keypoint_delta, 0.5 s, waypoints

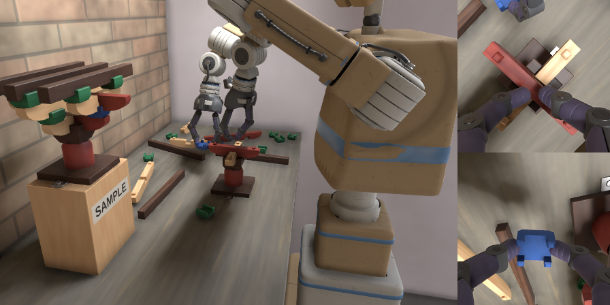R -75 380 1024, -12 96 -23, 88 0 -48, 26, tips 0 -21 145, 0 22 146. L 18 326 936, -14 97 22, 84 0 54, 7, tips 0 13 146, 0 -11 146. Base. Camera 487, 0 37 93, 100 -1 0

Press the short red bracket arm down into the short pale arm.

R500500500513500493487500507t500526487i500459478 L498517498495499497503499502t500498499i500501500
